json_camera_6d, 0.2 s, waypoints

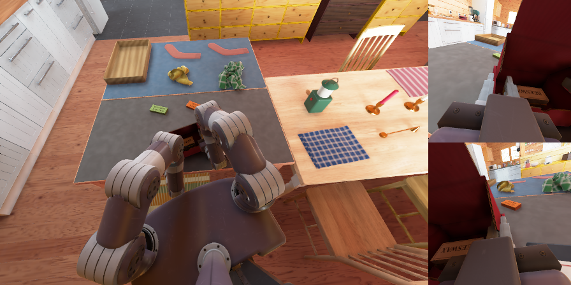R -71 -66 896, -42 -72 55, 91 -36 21, 6. L -247 39 833, -36 -74 56, 93 -32 17, 26. Base. Camera 844, -1 -50 -87
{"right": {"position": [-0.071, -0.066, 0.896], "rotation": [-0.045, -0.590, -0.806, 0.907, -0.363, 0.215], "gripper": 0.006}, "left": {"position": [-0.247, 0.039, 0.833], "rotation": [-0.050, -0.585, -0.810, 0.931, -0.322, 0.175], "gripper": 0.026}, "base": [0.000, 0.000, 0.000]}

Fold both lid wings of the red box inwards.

{"right": {"position": [-0.072, -0.067, 0.898], "rotation": [-0.040, -0.593, -0.804, 0.907, -0.359, 0.220], "gripper": 0.005}, "left": {"position": [-0.253, 0.058, 0.813], "rotation": [-0.022, -0.629, -0.777, 0.970, -0.200, 0.135], "gripper": 0.026}, "base": [0.000, 0.000, 0.000]}
